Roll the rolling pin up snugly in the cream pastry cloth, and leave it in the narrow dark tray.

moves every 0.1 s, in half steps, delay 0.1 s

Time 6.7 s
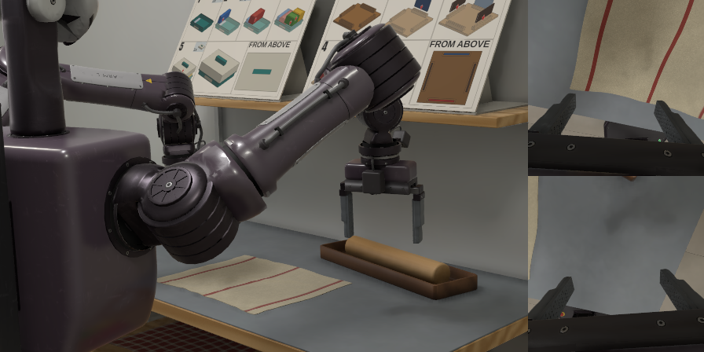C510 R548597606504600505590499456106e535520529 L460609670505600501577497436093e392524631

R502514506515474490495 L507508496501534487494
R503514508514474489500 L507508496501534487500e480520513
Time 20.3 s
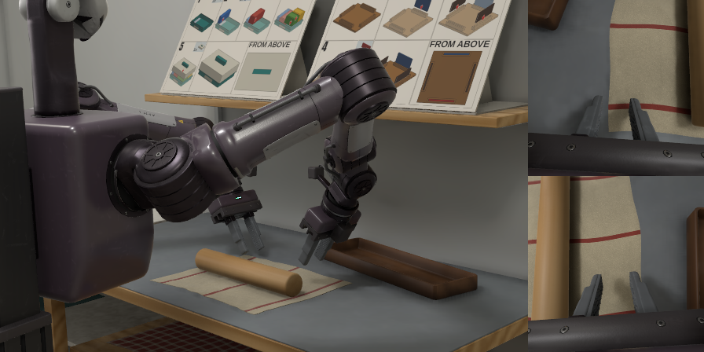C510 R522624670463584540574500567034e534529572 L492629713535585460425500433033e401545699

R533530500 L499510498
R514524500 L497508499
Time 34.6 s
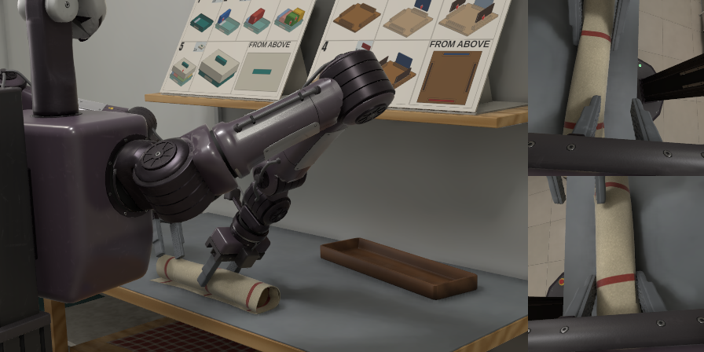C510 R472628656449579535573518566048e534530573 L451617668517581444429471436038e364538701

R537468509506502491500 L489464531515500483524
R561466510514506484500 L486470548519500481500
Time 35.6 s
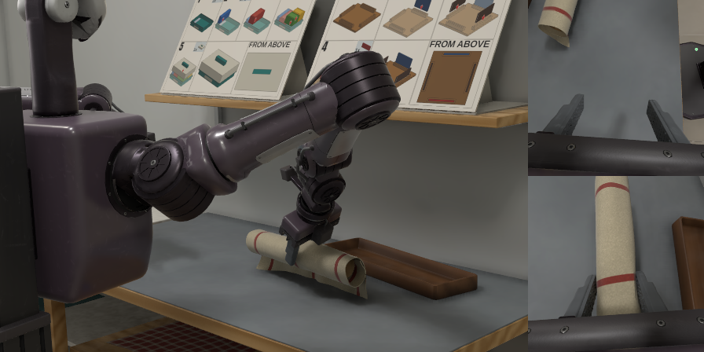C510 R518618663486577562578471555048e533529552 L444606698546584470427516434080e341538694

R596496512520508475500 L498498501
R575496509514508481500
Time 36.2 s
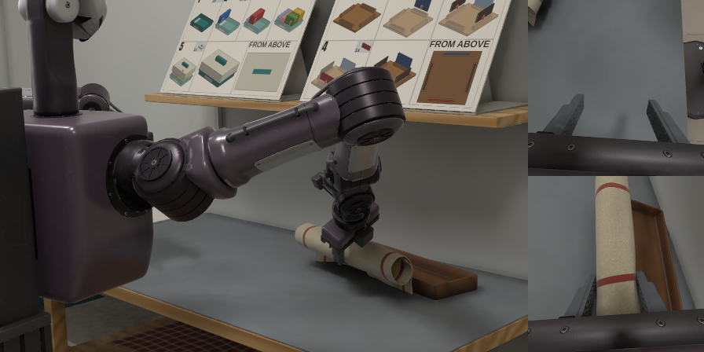C510 R539618666503569572574450545048e534534548 L444606699547583470427517434080e339539693

hold
hold
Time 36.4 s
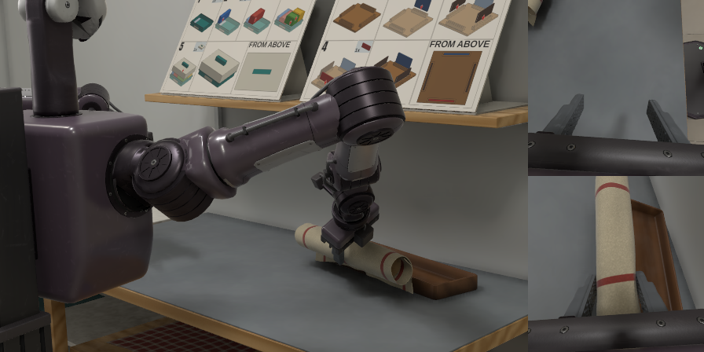C510 R539618666503569572574450545048e534534548 L444606699547583470427517434080e339539693

hold
R496496498
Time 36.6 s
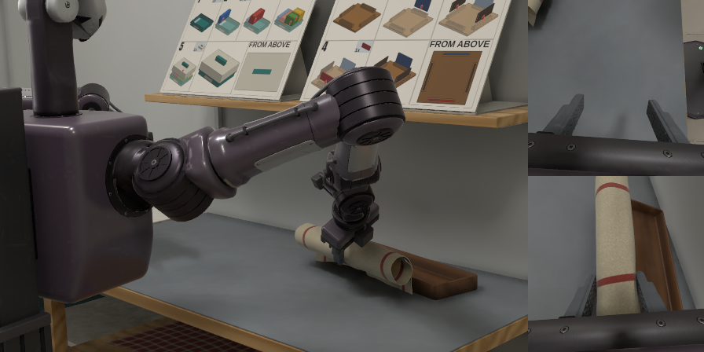C510 R539618666503569572574450545048e534534548 L444606699547583470427517434080e339539693

hold
hold
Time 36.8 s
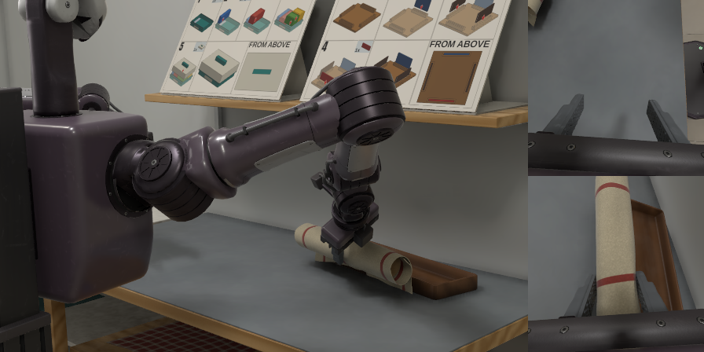C510 R538618666503570572574450545048e534534548 L444606699547583470427517434080e339539693

hold
R497496499
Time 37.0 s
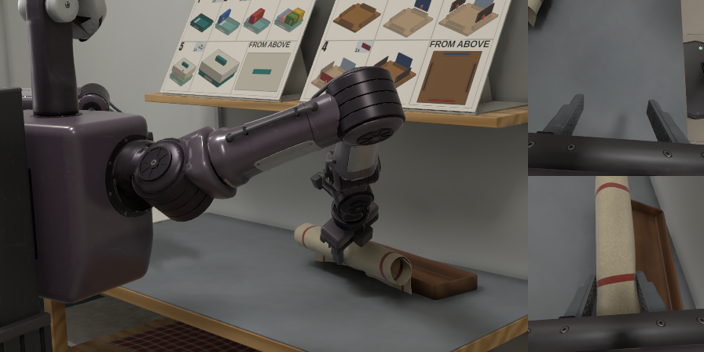C510 R538618666503570572574450545048e534534548 L444606699547583470427517434080e339539693

hold
hold
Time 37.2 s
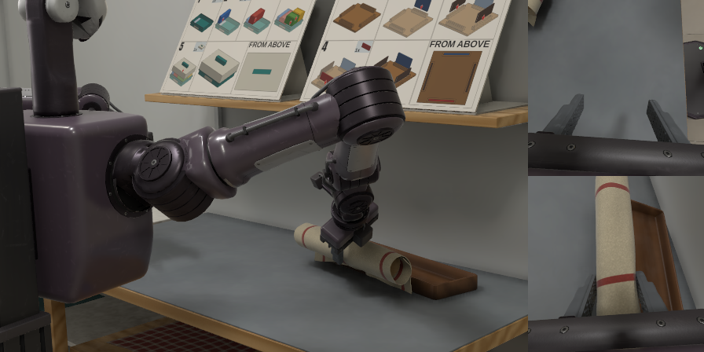C510 R538618666503570572574450545048e534534548 L444606699547583470427517434080e339539693

hold
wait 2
R514496507
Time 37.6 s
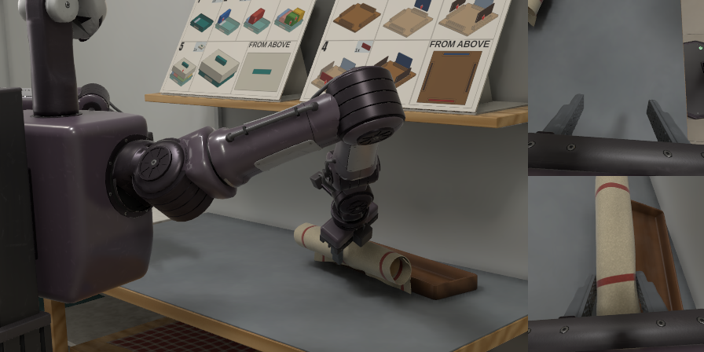C510 R538618666503570572574450545048e534534548 L444606699547583470427517434080e339539693

R534498519
R555500533
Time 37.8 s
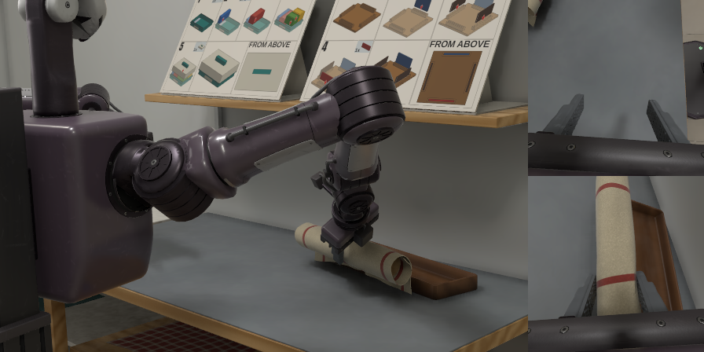C510 R540617666503569572574450545048e534534549 L444606698547583470427517434080e339539693

R570500543
R570506543499500503500
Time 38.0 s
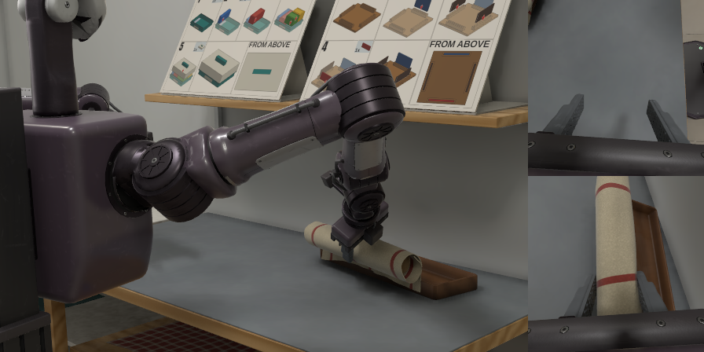C510 R546618670503570572574450545048e535533553 L444606699547583470427517434080e339539693

R561514535495500508500
R542522525493500514500
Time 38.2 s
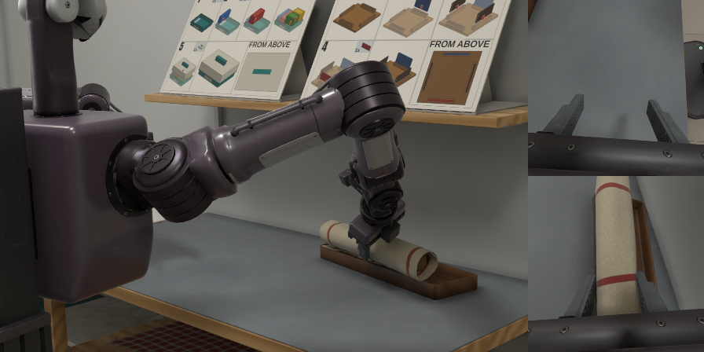C510 R554619675502570571575451546048e536533560 L444606699547583470427517434080e339539693

R528526518492502517500
R522524512492502513500
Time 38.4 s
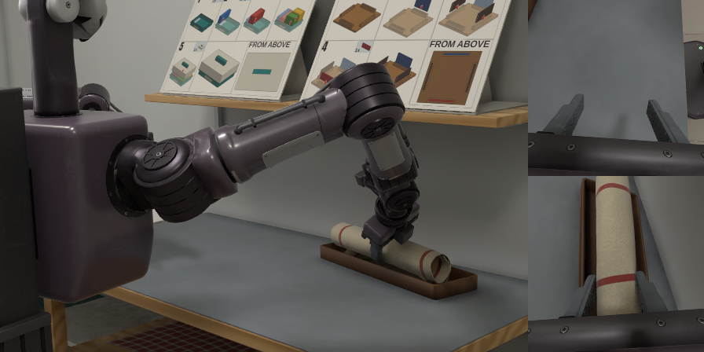C510 R560623679496573569578459548048e537536569 L444606699547583470427517434080e339539693

R521516510494500509500
R515506509
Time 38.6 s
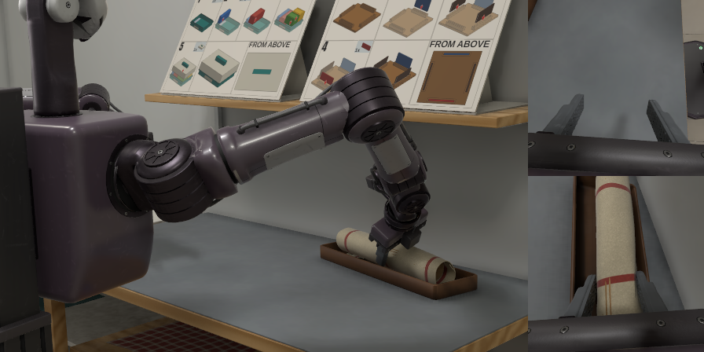C510 R562625680494574567579463548048e537536571 L444606699547583470427517434080e339539693

R510502505
hold
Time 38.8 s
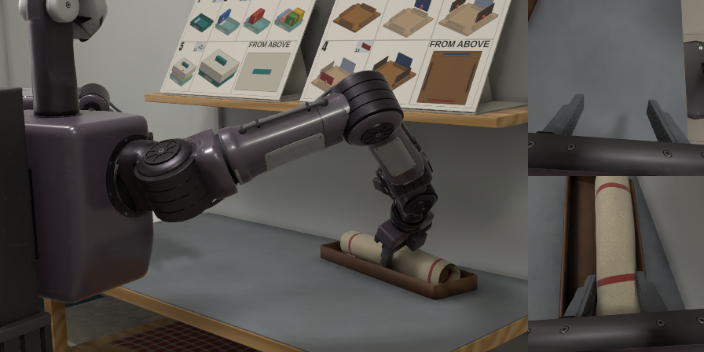C510 R564627681492575566580466549048e537538574 L444606699547583470427517434080e339539693

R501496497500500500500
hold
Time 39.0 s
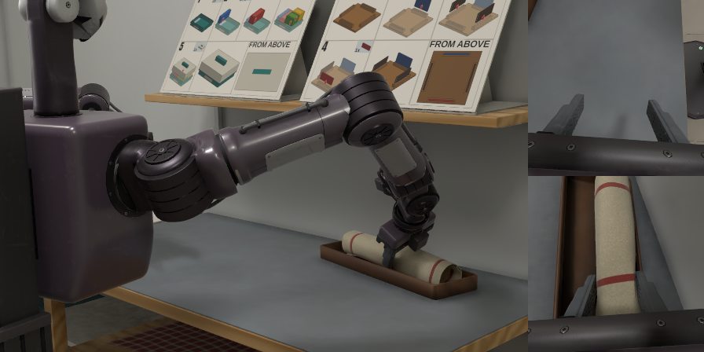C510 R565627682492575566580465549048e537538574 L444606699547583470427517434080e339539693

R499498498
hold
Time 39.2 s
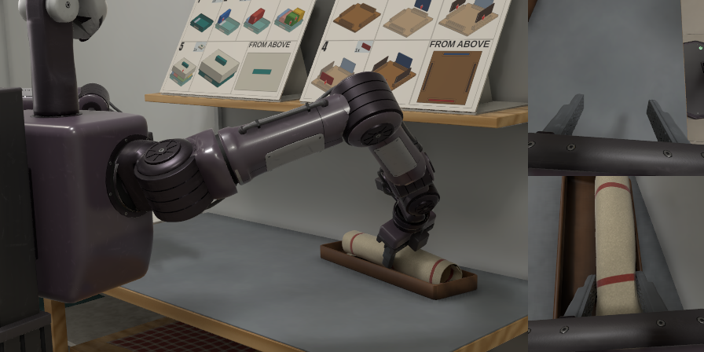C510 R565627682492575566580466549048e537538574 L444606699547583470427517434080e339539693

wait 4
R497498499500500500512
hold
hold
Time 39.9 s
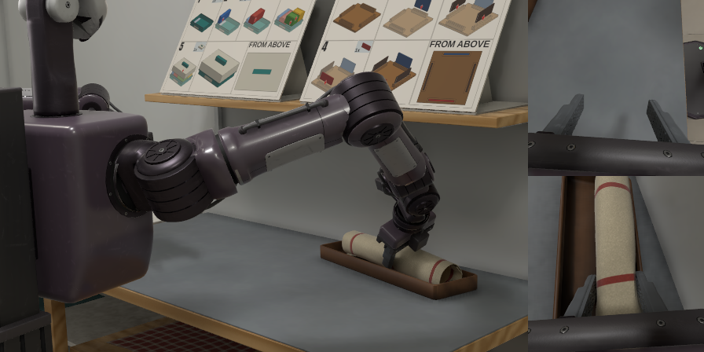C510 R565627682492575566580466549048e537538575 L444606699547583470427517434080e339539693

hold
hold
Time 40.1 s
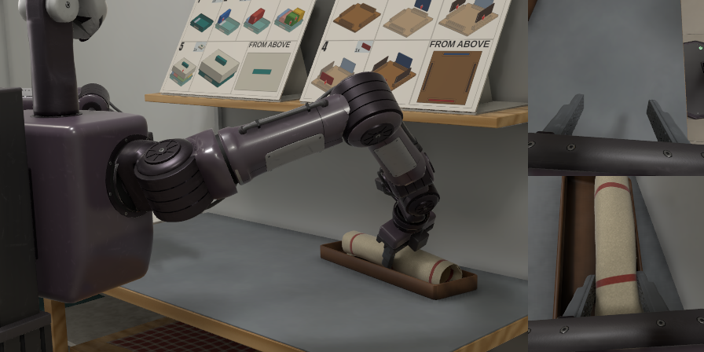C510 R565627682492575566580466549060e537538575 L444606699547583470427517434080e339539693

hold
R498494497502500499500
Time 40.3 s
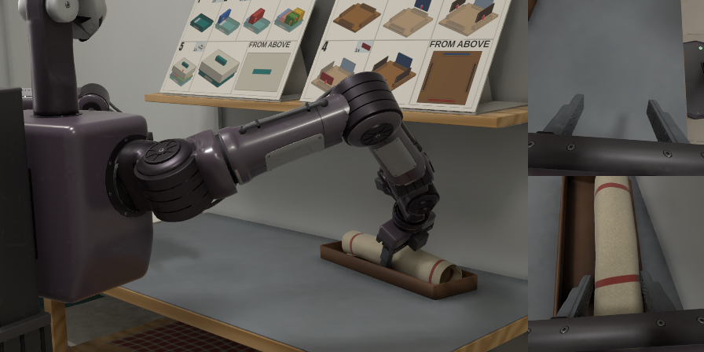C510 R565627682492575566580466549060e537538575 L444606699547583470427517434080e339539693

R494486494504500495500
R490472492507500488500
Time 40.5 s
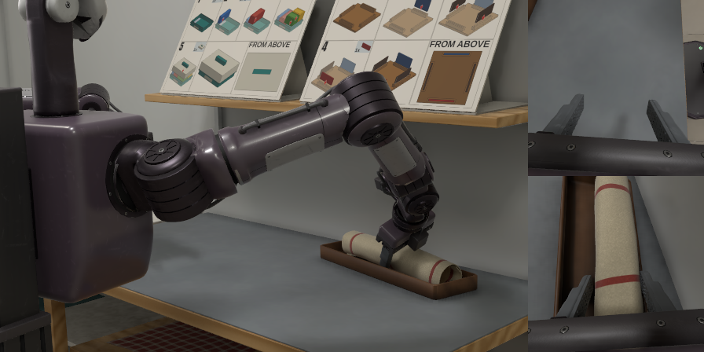C510 R564626682493575566580465549060e537538574 L444606699547583470427517434080e339539693

R485458488510502482500
R471454481511500481500
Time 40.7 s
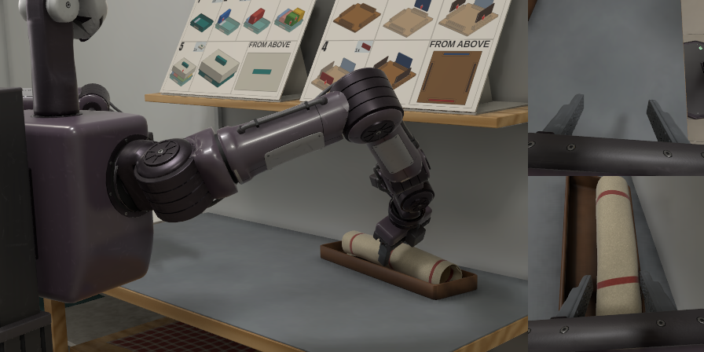C510 R563621680498572569577457547060e536535569 L444606699547583470427517434080e339539693

R452462469508500487500
R435470459506500494512
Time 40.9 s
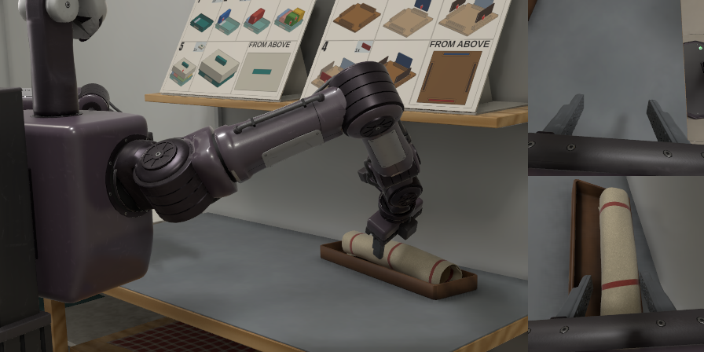C510 R559618678502570571575452546060e536534566 L444606699547583470427517434080e339539693

R424476452
R417476449500500500520
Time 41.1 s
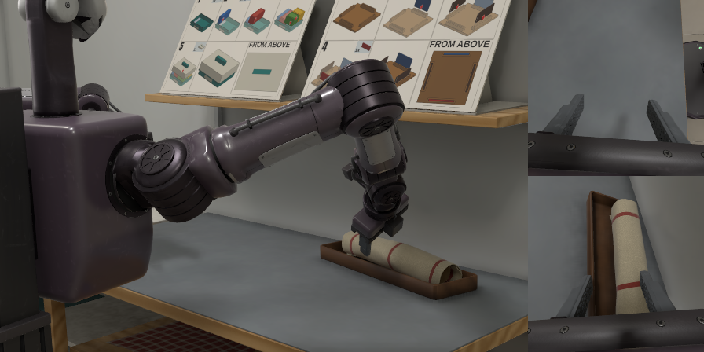C510 R552615674503569573574450545060e535532558 L444606699547583470427517434080e339539693

R416474447
R425476454
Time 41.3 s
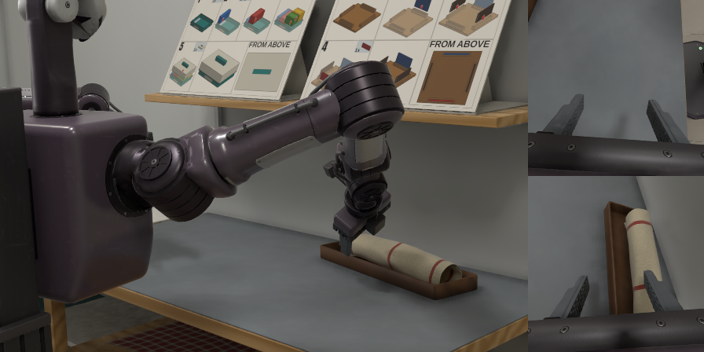C510 R542612668503569572574450545077e534532550 L444606699547583470427517434080e339539693

R444482465
R466488477
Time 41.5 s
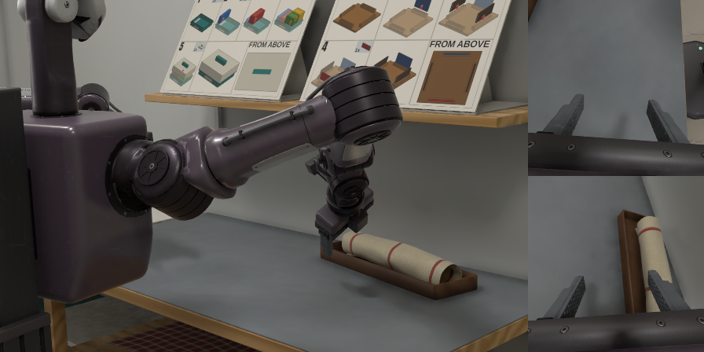C510 R534610664503569573574450544080e533534543 L444606698547583470427517434080e339539693

hold
R496498498
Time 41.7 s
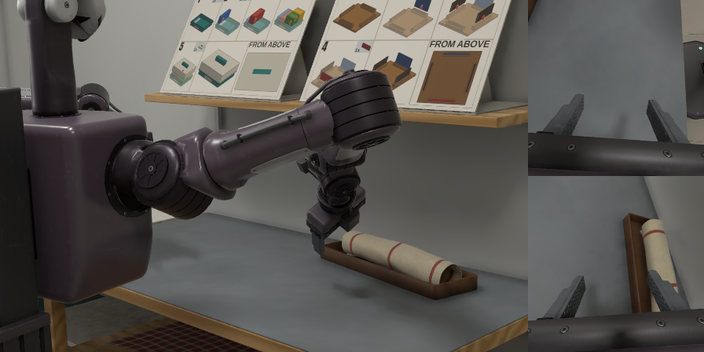C510 R532609662503569572574450545080e532535540 L444606699547583470427517434080e339539693

hold
R499498498
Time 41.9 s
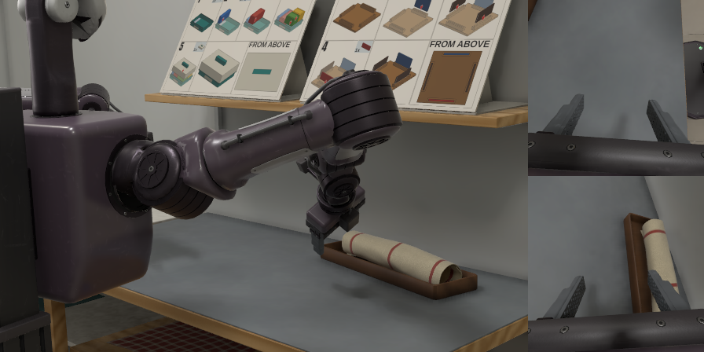C510 R532609662503569572574450545080e532535540 L444606699547583470427517434080e339539693

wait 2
R501498497
hold
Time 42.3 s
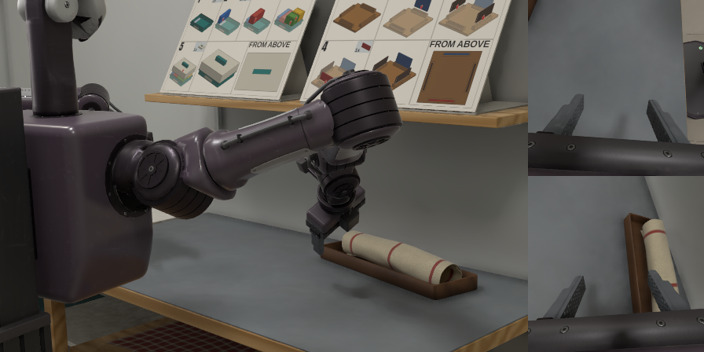C510 R532609662503569572574450545080e532535540 L444606699547583470427517434080e339539693

R501498497
hold
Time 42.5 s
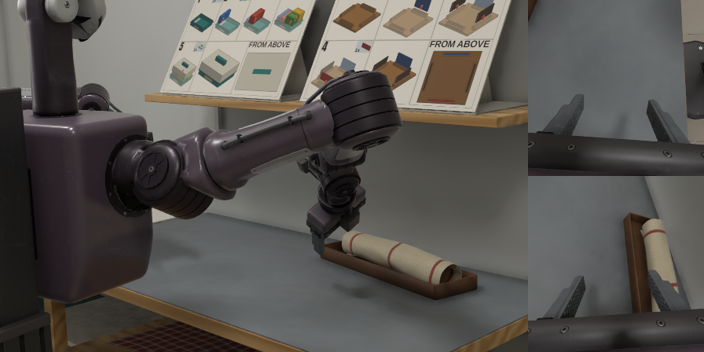C510 R532609662503569572574450545080e532535540 L444606699547583470427517434080e339539693

hold
hold
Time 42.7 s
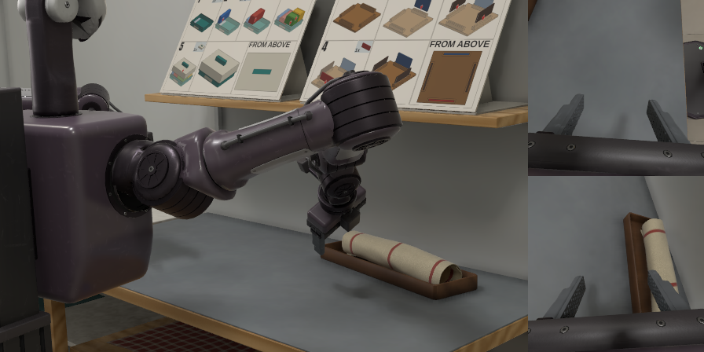C510 R532609662503569572574450545080e532535540 L444606699547583470427517434080e339539693

hold
hold
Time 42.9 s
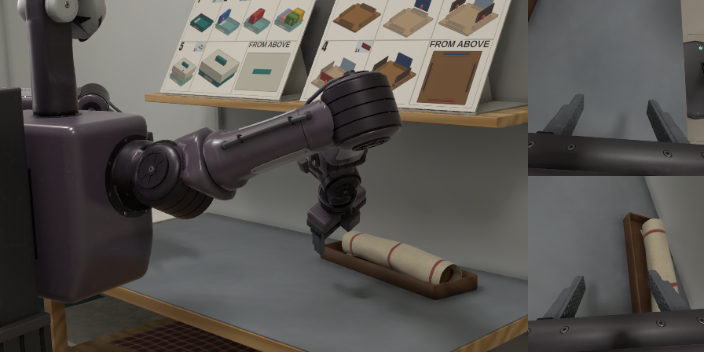C510 R532609662503569572574450545080e532535540 L444606699547583470427517434080e339539693

hold
hold
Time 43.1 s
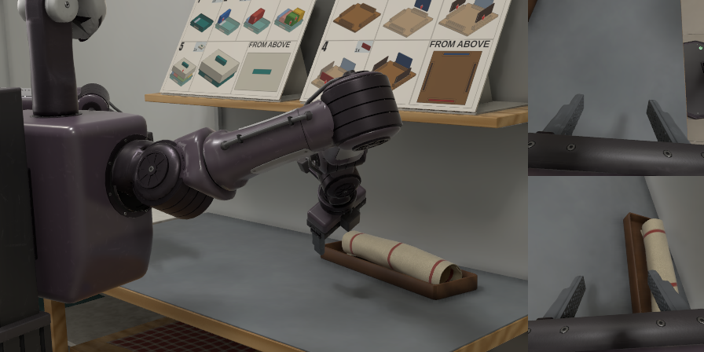C510 R532609662503569572574450545080e532535540 L444606699547583470427517434080e339539693

done
